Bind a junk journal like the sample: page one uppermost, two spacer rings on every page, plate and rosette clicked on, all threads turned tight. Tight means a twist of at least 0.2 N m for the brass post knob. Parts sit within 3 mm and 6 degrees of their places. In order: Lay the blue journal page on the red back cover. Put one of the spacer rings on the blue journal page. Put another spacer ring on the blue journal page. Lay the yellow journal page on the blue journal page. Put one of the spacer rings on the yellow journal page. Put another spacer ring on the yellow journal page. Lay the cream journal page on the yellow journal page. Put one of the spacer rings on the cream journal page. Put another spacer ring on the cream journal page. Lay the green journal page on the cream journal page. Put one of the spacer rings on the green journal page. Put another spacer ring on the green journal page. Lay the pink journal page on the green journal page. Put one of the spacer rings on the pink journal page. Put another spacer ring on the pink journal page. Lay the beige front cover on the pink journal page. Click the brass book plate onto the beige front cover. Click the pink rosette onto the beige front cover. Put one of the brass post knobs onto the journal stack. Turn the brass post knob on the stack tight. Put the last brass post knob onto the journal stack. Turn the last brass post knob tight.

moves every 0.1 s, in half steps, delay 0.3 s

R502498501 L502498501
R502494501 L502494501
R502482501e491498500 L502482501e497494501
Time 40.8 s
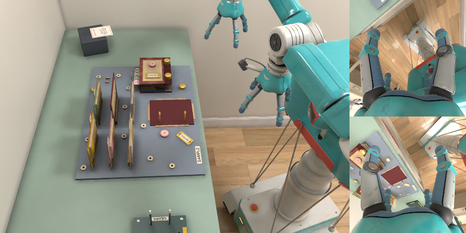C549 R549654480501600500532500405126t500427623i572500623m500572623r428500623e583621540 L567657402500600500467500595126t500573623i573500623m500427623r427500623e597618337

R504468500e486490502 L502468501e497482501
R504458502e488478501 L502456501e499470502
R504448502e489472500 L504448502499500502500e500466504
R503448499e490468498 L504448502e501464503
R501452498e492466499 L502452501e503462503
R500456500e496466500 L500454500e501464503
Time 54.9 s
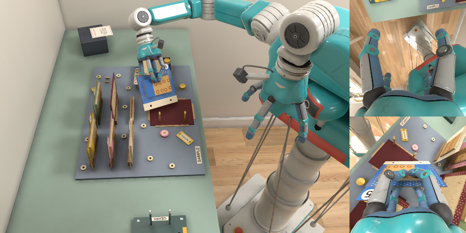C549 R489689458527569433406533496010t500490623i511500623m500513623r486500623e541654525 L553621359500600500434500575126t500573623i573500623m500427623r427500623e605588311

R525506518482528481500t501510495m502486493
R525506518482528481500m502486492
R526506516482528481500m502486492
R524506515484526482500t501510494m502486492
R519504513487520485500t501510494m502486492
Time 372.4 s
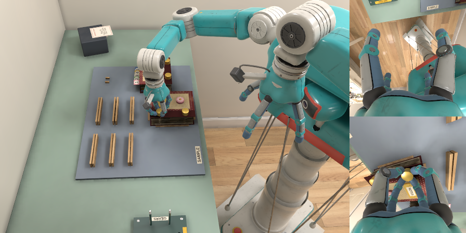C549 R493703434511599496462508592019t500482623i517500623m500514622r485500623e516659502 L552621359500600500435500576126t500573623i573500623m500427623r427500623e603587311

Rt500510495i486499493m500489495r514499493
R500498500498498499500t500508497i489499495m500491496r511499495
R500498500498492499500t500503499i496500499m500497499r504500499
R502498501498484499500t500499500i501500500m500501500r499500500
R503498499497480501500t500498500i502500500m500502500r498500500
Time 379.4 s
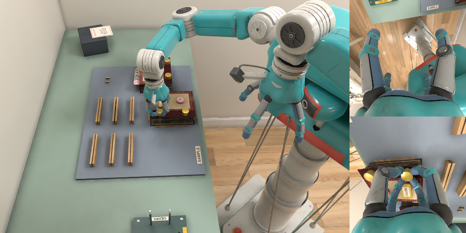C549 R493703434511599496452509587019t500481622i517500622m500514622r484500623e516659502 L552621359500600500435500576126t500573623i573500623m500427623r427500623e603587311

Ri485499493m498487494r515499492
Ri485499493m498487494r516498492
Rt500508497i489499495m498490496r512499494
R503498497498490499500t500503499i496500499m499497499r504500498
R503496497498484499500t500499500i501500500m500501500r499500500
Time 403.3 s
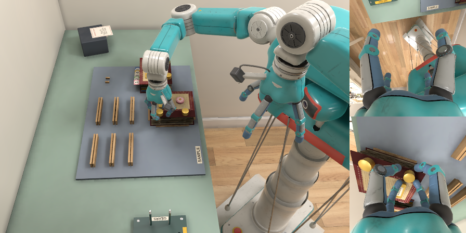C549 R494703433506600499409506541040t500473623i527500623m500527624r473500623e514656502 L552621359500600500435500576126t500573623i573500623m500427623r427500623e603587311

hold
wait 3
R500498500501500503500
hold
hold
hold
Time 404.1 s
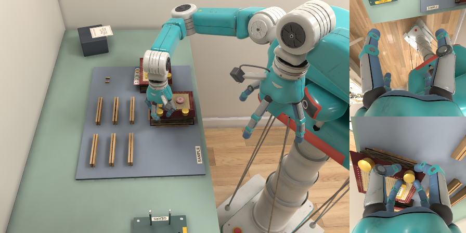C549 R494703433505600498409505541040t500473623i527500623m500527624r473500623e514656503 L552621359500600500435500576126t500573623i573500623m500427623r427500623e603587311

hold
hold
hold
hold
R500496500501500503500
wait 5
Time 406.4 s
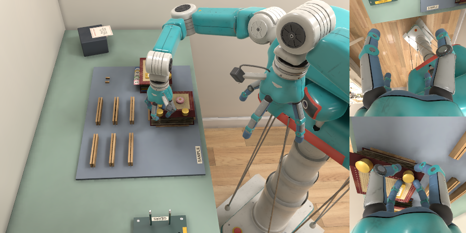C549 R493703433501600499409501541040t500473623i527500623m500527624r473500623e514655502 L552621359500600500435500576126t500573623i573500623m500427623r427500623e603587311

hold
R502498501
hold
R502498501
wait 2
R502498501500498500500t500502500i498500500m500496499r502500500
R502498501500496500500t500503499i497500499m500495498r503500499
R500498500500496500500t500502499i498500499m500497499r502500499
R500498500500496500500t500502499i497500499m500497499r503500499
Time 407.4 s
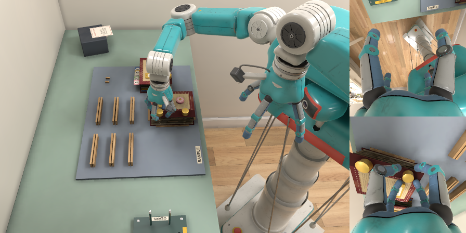C549 R493703433500600500409500541040t500473623i527500623m500527624r473500623e514655502 L552621359500600500435500576126t500573623i573500623m500427623r427500623e603587311

R501498503500496500500i499500500m500499500r501500500
R501496503500496500500t500501500i498500500m500499500r502500500
R502496501500494500500m500499500r501500500
R500498500500494500500
R500498500500496500500t500501500i499500500m500499500r501500500
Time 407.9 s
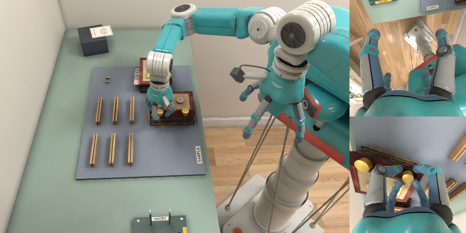C549 R493703433500600500408500538033t500476622i524500622m500523622r476500622e514655502 L552621359500600500435500576126t500573623i573500623m500427623r427500623e603587311

R502498501500496500500t500500501
R502498501500496500500t500501500i499500500m500499500r502500500
R502498501500496500500t500499501i502500501m500502501r499500501
R501498503500494500500i502500501
R502498501499494502500r498500501
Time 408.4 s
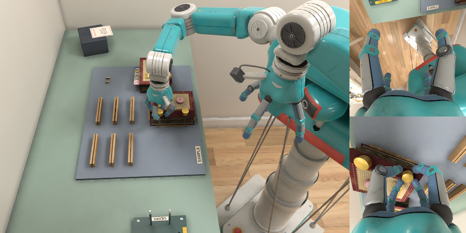C549 R493703433500600500406500533031t500477623i522500622m500522622r478500622e514655502 L552621359500600500435500576126t500573623i573500623m500427623r427500623e603587311

R500496500499496502500
R500496500500496500500
R499498502500496500500
R502498501500494500500
R502498501
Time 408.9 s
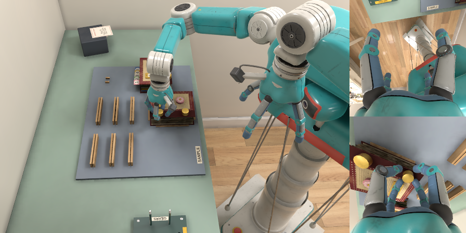C549 R493703433500600500404500530034t500476623i524500623m500523623r477500623e514655502 L552621359500600500435500576126t500573623i573500623m500427623r427500623e603587311

R502498501500496500500
R499498502500494500500
hold
R502496501500496500500
R502496501500494500500
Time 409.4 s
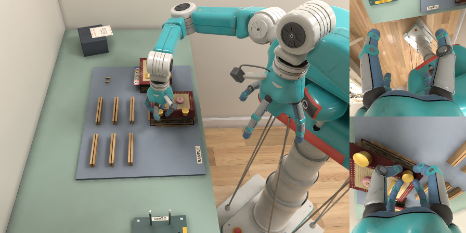C549 R493703433500600500403500526034t500476623i524500623m500523623r476500623e514654502 L552621359500600500435500576126t500573623i573500623m500427623r427500623e603587311

hold
R500498500500496500500
R502498501500496500500
R502498501500494500500
hold
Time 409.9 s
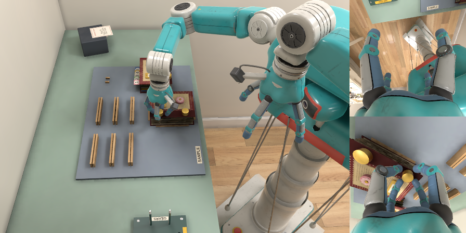C549 R493703433500600500402500521034t500476623i524500623m500523623r476500623e513654502 L552621359500600500435500576126t500573623i573500623m500427623r427500623e603587311

R499498502500496500500
R499498502500494500500
hold
R502496501500496500500
R502496501500494500500
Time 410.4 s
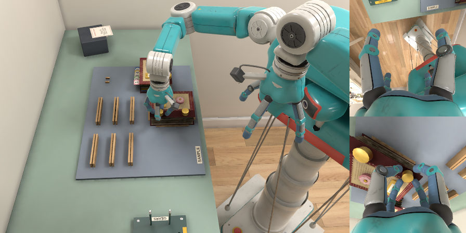C549 R493703433500600500401500517034t500476623i524500623m500523623r476500623e513654502 L552621359500600500435500576126t500573623i573500623m500427623r427500623e603587311

hold
R502498501500496500500
R502498501500494500500
hold
R499498502499496502500
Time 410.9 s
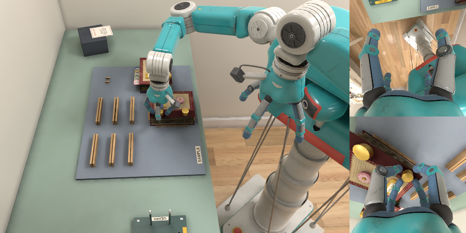C549 R493703433500600500401500512034t500476623i524500623m500523623r476500623e513653503 L552621359500600500435500576126t500573623i573500623m500427623r427500623e603587311

R499498502499494502500
R502498501500494500500
R502498501
R502498501500496500500
R502498501500494500500
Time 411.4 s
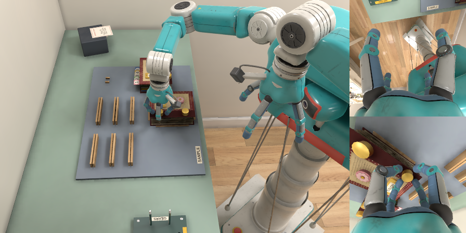C549 R493703433500600500400500507034t500476623i524500623m500523623r476500623e513653503 L552621359500600500435500576126t500573623i573500623m500427623r427500623e603587311

hold
R499496502498496499500
R499496502500494500500
R502498501500496500500
hold
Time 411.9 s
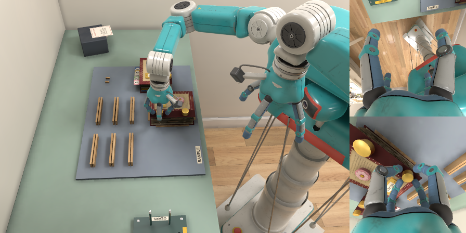C549 R493703433500600500400500503034t500476623i524500623m500523623r476500623e513653503 L552621359500600500435500576126t500573623i573500623m500427623r427500623e603587311

hold
hold
R500498500500496500500
hold
R502498501500496500500
R501498503500494500500
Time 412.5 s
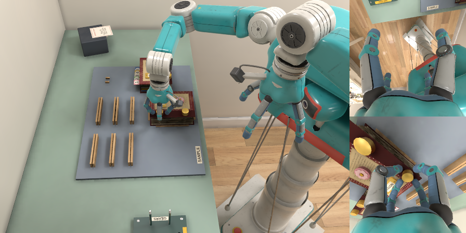C549 R493703433500600500400500501034t500476623i524500623m500523623r476500623e513653503 L552621359500600500435500576126t500573623i573500623m500427623r427500623e603587311

hold
R502496501500496500500
R502496501500496500500
R500498500500494500500
R499498502500494500500
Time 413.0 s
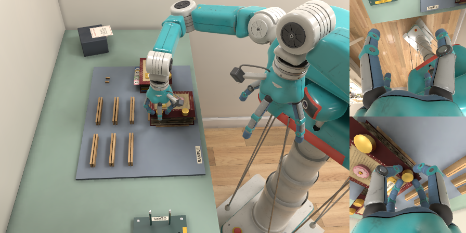C549 R493703434500600500400500496034t500476623i524500623m500523623r476500623e513652503 L552621359500600500435500576126t500573623i573500623m500427623r427500623e603587311

R500498500499496502500
R502496501499496502500
R502498501500496500500
R501498503500496500500
R501498503500494500500
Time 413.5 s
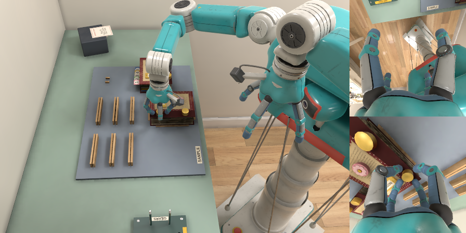C549 R493703433500600500400500492034t500476623i524500623m500523623r476500623e513652503 L552621359500600500435500576126t500573623i573500623m500427623r427500623e603587311

R502496501500494500500
R500498500500496500500
R500498500500496500500
R499498502500496500500
R501496503500494500500
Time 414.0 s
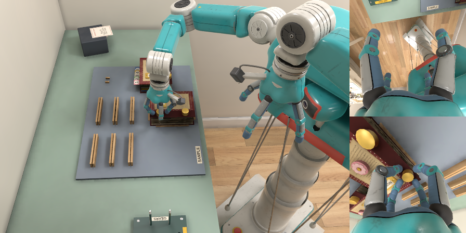C549 R493703434500600500401500487034t500476623i524500623m500523623r476500623e513652503 L552621359500600500435500576126t500573623i573500623m500427623r427500623e603587311

hold
R502498501500496500500
R500498500500494500500
R500498500500494500500
R502498501500496500500
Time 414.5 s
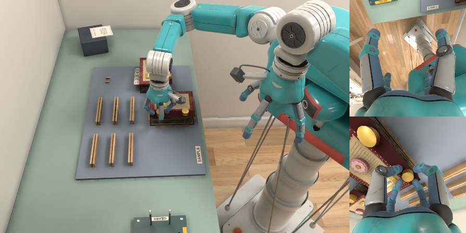C549 R493703434500600500402500483034t500476623i524500623m500523623r476500623e513651503 L552621359500600500435500576126t500573623i573500623m500427623r427500623e603587311

R502496501500496500500
R502496501500496500500
R499498502500496500500
R499498502500494500500
hold
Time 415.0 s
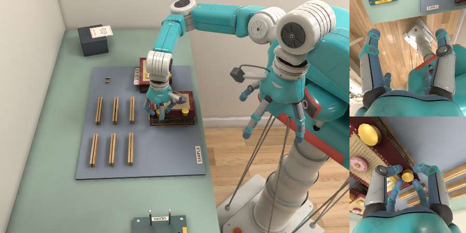C549 R493703434500600500402500478034t500476623i524500623m500523623r476500623e513651503 L552621359500600500435500576126t500573623i573500623m500427623r427500623e603587311

R502498501499496502500
R502498501499494502500
R502498501500494500500
R502498501500496500500
R500498500500496500500
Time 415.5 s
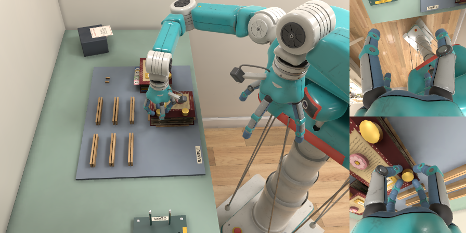C549 R493703434500600500403500474034t500476623i524500623m500523623r476500623e513651504 L552621359500600500435500576126t500573623i573500623m500427623r427500623e603587311

R500496500500496500500
R502496501500496500500
R502498501500494500500
R502498501500494500500
R499498502500496500500
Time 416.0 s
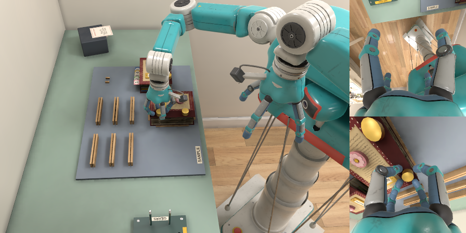C549 R493703434500600500405500470034t500476623i524500623m500523623r476500623e513651503 L552621359500600500435500576126t500573623i573500623m500427623r427500623e603587311

R499498502500496500500
hold
hold
R503496499500508500500t500505500i496500500m500496500r504500500
R503496499500514500500t500506500i495500500m500495500r505500500
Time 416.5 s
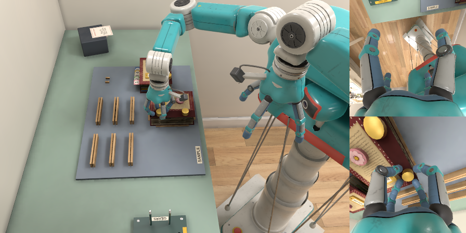C549 R493703434500600500406500466034t500476623i524500623m500523623r476500623e513650504 L552621359500600500435500576126t500573623i573500623m500427623r427500623e603587311

R501498498500516500500t500506500r505500500
R500498500500516500500t500506500i495500500m500495500r505500500
R502498501500514500500t500504500i495500500m500495500r505500500
R502498501500516500500t500500499i495500500m500495500r503500500
R500498500500528500500t500503499i498500499m500497499r503500499
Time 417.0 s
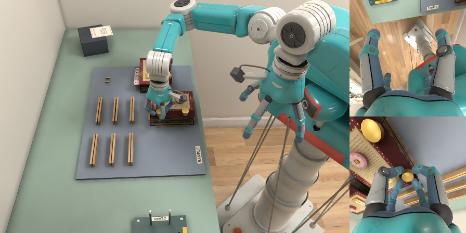C549 R493703434500600500404500473025t500481623i520500623m500520623r480500623e513651503 L552621359500600500435500576126t500573623i573500623m500427623r427500623e603587311

R501498503500544500500t500511495i488500494m500487493r514500493
R501498503500564500500t500519491i478500487m500478487r524500486
R502498501500582500500t500522487i472500482m500472481r529500481
R502498501499592502500
R502498501500590500500i474500483
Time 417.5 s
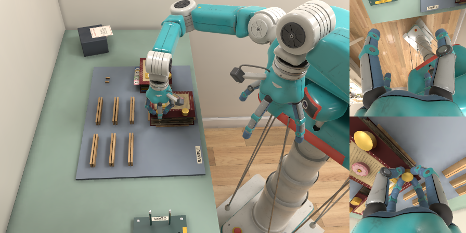C549 R493703434500600500400500497020t500483624i517500623m500517623r483500624e513652503 L552621359500600500435500576126t500573623i573500623m500427623r427500623e603587311

R502496501500558500500r527500482
Re503512497
hold
hold
R502498501500524500500
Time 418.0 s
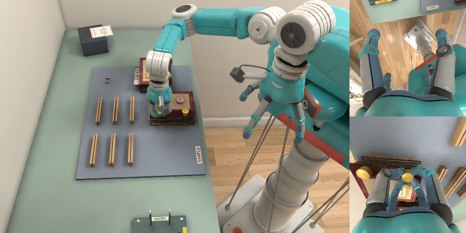C549 R493703434500600500422500562018t500485623i516500623m500516623r484500623e515656503 L552621359500600500435500576126t500573623i573500623m500427623r427500623e603587311

R502498501500550500500
R502496501500566500500
R502498501502574501500
R502498501502578501500
R502498501500574500500
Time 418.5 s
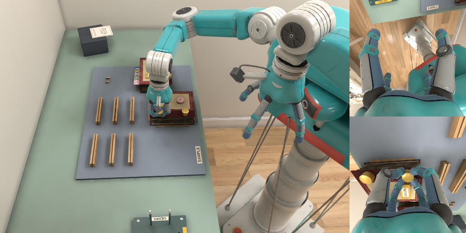C549 R493703434500600500434500575018t500485623i516500623m500516623r484500623e515659502 L552621359500600500435500576126t500573623i573500623m500427623r427500623e603587311

R502498501500548500500
R502498501500520500500
hold
hold
hold
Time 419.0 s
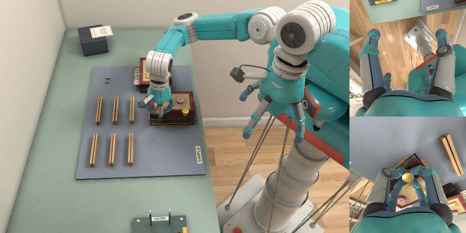C549 R493703434500600500488500599018t500485623i516500623m500516623r484500623e517663501 L552621359500600500435500576126t500573623i573500623m500427623r427500623e603587311

Rt500515492i479500488m500479488r521500488
Rt500505498i492500497m500492497r508500497
Rt500499500i501500500m500501500r499500500
Rt500498500i502500500m500502500r498500500
Rt500497500i503500500m500503500r497500500
R502500501t500496500i503500500m500503500r496500500
Rt500487500i512500500m500512500r488500500
R502494501t500482500i518500500m500518500r483500500
R500478500i520500499m500520499r485500500
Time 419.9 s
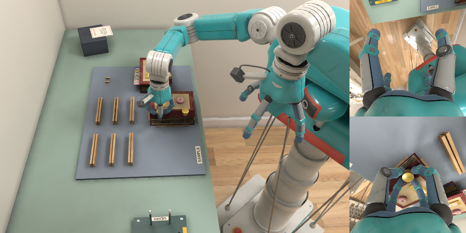C549 R493703434500600500490500600024t500482623i519500623m500519623r482500623e517663501 L552621359500600500435500576126t500573623i573500623m500427623r427500623e603587311

R499458502i511500500m500516500e485466504
R500438500i504500500m500507500e476436509
R500420500m500500501e472414509
R500406500i499500500m500497500e474396510
R500400500m500497500e481390509
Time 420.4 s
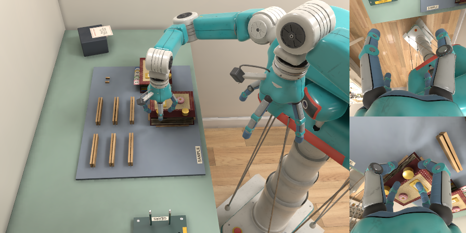C549 R493698434500600500490500600063t500463624i538500623m500539623r464500623e514656502 L552621359500600500435500576126t500573623i573500623m500427623r427500623e603587311

R501414498e489406506
R500438500e496432505
R502468501498500499500
hold
hold
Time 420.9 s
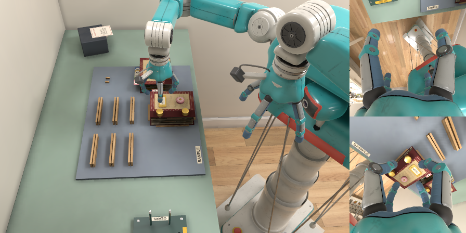C549 R493677434500600500491500600061t500463624i537500623m500537623r463500623e510634503 L552621359500600500435500576126t500573623i573500623m500427623r427500623e603587311

hold
hold
hold
hold
R500498500
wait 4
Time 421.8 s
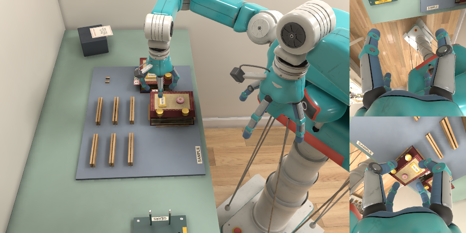C549 R493673434500600500491500600061t500463624i537500623m500537623r463500623e510630504 L552621359500600500435500576126t500573623i573500623m500427623r427500623e603588311

hold
hold
hold
hold
hold
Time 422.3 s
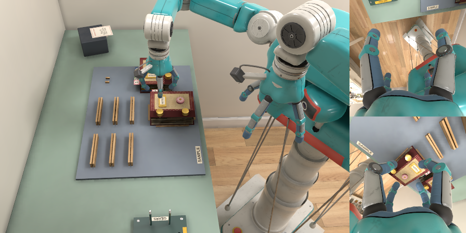C549 R493673434500600500491500600061t500463624i537500623m500537623r463500623e510631503 L552621359500600500435500576126t500573623i573500623m500427623r427500623e603588311

hold
hold
hold
hold
hold
